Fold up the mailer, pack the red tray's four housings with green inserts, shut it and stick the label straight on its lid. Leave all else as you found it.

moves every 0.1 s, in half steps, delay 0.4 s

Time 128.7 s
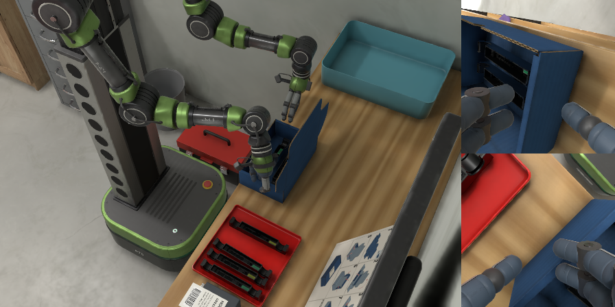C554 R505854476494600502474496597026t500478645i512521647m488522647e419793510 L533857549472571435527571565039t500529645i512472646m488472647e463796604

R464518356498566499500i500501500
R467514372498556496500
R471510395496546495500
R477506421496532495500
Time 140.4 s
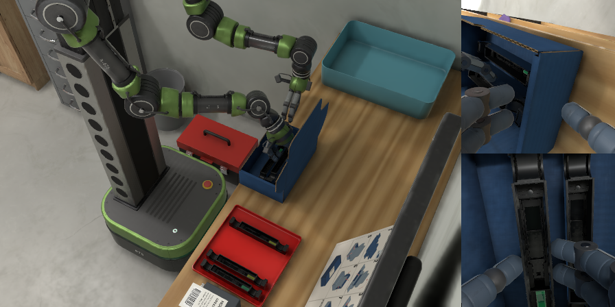C554 R526864510509599495414510551023t500479645i512519647m488519647e421793517 L533857549472571435527571565039t500529645i512472646m488472647e463796604

R465464466495522504500
R436460431490544510500
R422456398491566513500
R421456375495580514500t500499501
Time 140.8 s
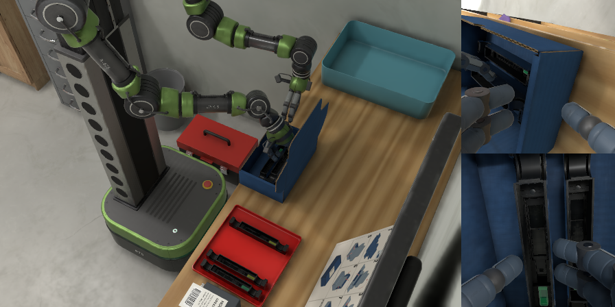C554 R526863510509599495415510551025t500478645i512521647m488521647e421793517 L533857549472571435527571565039t500529645i512472646m488472647e463796604

R429462361498586510500
R430472355498584506500
R435490351497578505500
R438504350495570504500t500501500
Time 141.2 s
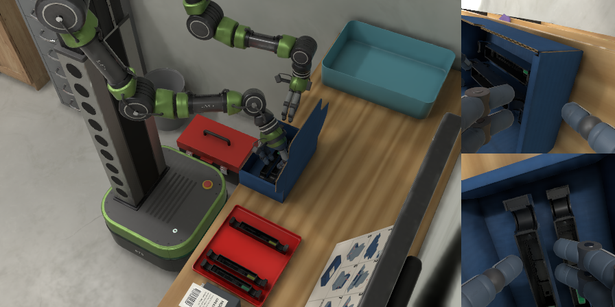C554 R517857500502599490428509569026t500478645i512521647m488521647e417794516 L533857549472571435527571565039t500529645i512472646m488472647e463796604

R442514348498566503500
R445518348499566502500
R447518344500564500500
R449518345502562501500i500499500
